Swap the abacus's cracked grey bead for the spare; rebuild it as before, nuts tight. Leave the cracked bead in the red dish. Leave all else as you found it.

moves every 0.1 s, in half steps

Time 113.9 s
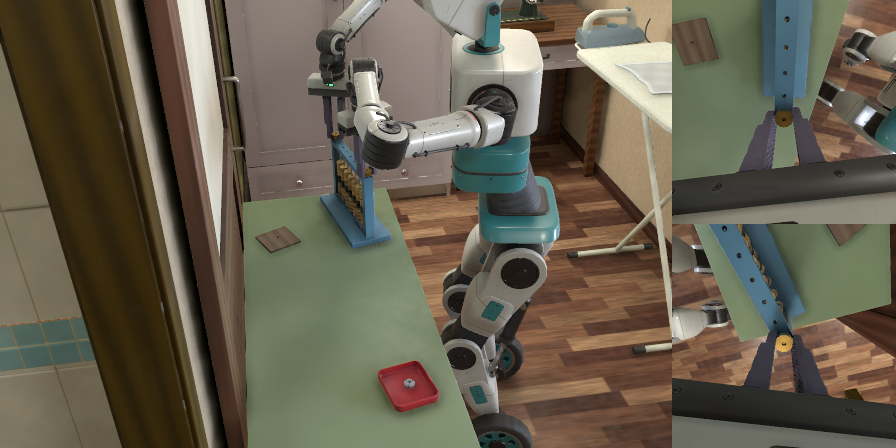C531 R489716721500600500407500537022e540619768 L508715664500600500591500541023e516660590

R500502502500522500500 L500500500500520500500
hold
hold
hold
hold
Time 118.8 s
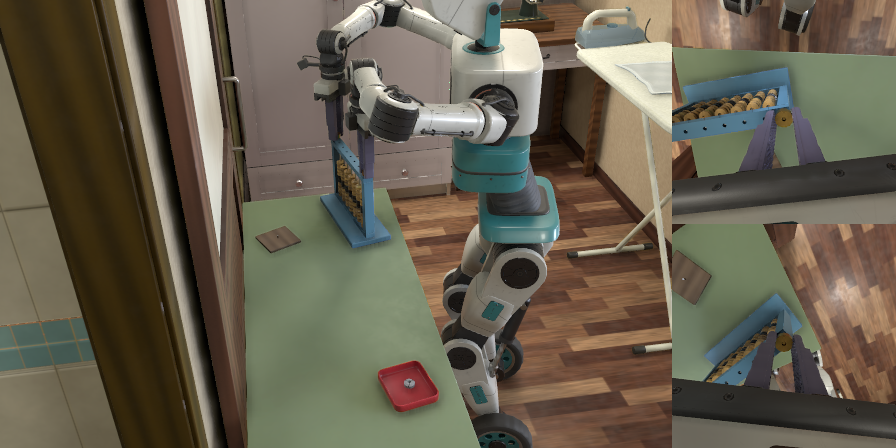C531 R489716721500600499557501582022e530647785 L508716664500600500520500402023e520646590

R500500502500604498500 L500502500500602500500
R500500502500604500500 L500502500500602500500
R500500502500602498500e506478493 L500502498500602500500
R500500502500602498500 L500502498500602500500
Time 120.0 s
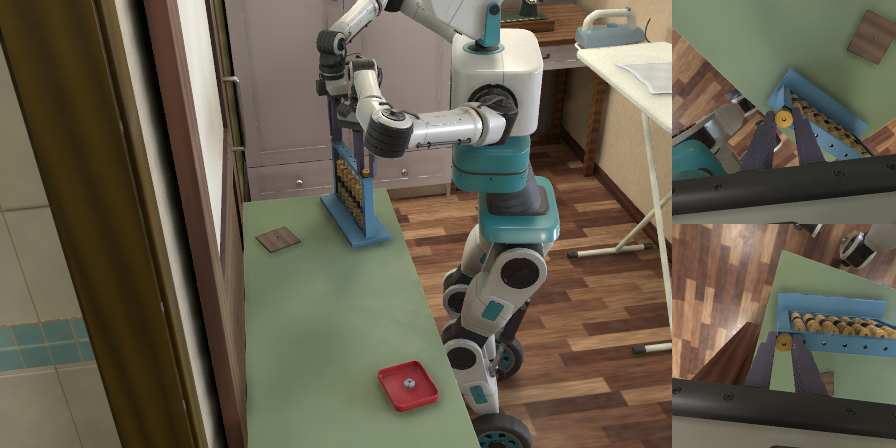C531 R489716721500600500516500401022e533634780 L508716664500600500417500555023e518654589

R500500502500604500500 L500502498500602500500e498510502
R500500502500604500500 L500502498500602500500
R500500502500604500500 L498502498500602500500
R500500502500602500500e512472482 L498502500500604500500e498508500
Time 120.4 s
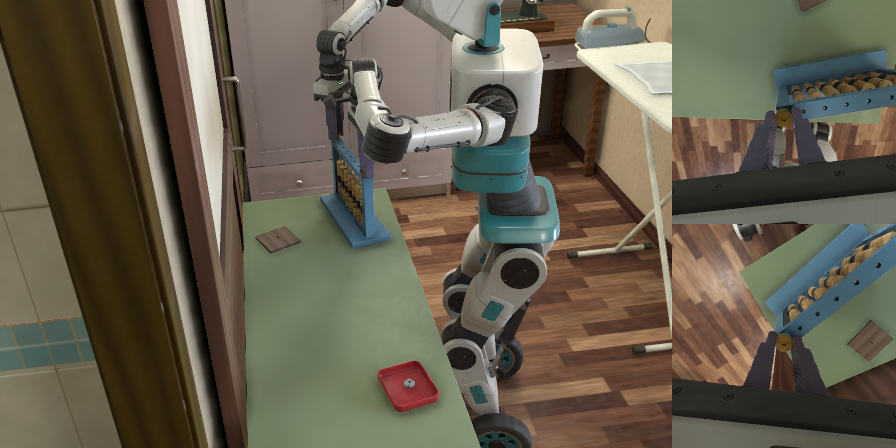C531 R489716721500600500441500419022e535629777 L509716664500600500480500598023e517657590

R500500502500602500500 L498502500500602500500
R500500502500604500500 L498502500500602500500
R500500502500604500500 L500502500500602500500
R500500502500604500500 L500502500500602500500e498510500
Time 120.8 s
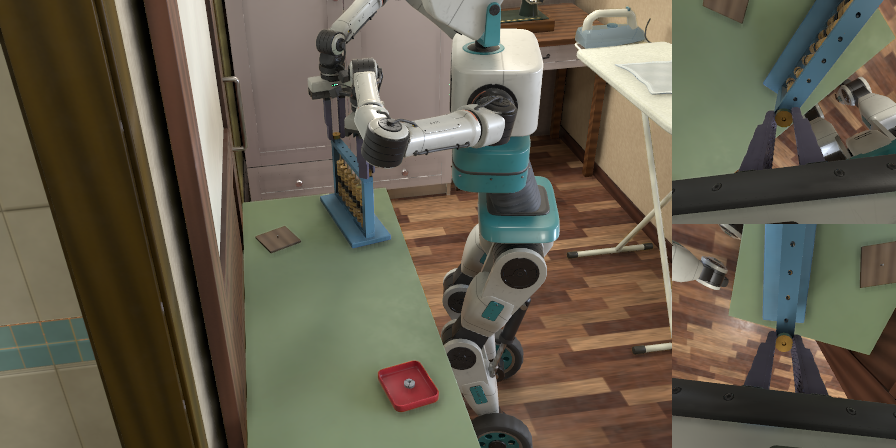C531 R489716721500600500401500484022e538623773 L508716664500600500555500583023e516659590

R500500502500604500500 L500502500500604500500
R500500502500596500511 L500502500500596500510
R500500502500558500500 L500502500500558500500
R500502502500520500500 L500502500500520500500
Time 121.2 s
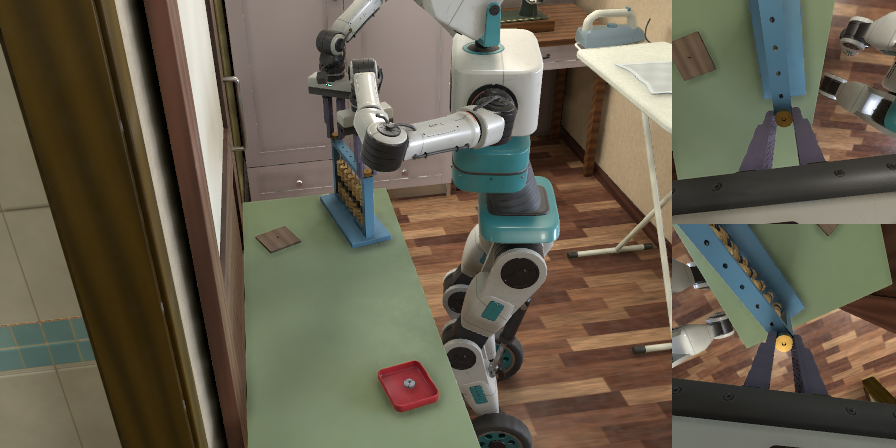C531 R489716721500600500412500547022e540619768 L508716664500600500594500533023e516661590

hold
R500500500
hold
hold
hold
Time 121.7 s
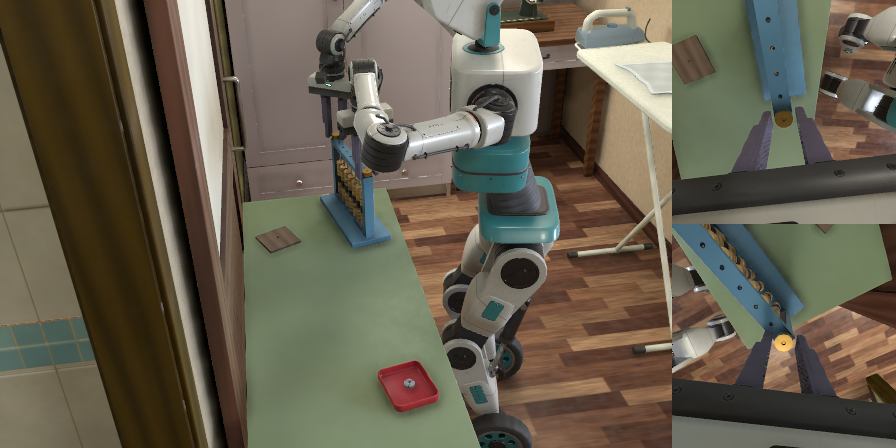C531 R489716721500600500412500548033e540619768 L508716664500600500595500532033e516661590

R500500500500456500500 L500500500500456500500e502490498
R500500500500412500500 L500500500500412500500
R500502500500400500500 L500500502500400500500
R500502500500400500500 L500500502500398500500e502488498
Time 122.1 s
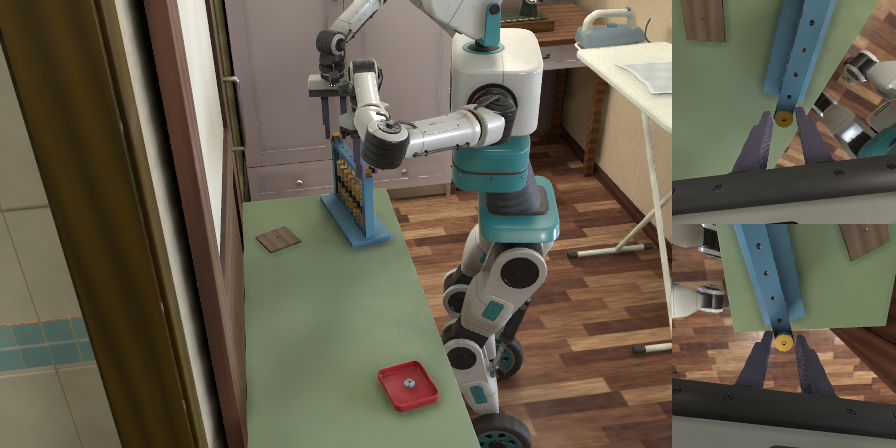C531 R489716721500600500400500498033e538623772 L508716664500600500566500575033e516660590

R500500500500398500500 L500500500500398500500
R500498500500398500500e490522516 L500498500500398500500
R500500500500398500500 L500500500500398500500
R500500500500398500500 L500500500500398500500e505486497
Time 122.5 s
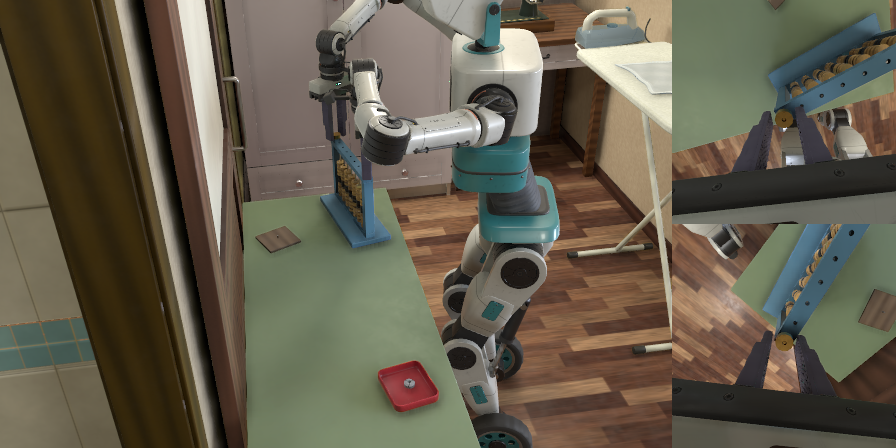C531 R489716721500600500431500428033e536628776 L508716664500600500494500600033e517657590

R500500500500398500500 L500500500500398500500
R500500500500398500500 L500498500500398500500
R500500500500398500500 L500500500500398500500
R500500500500398500500e493518511 L500500500500398500500e505486497
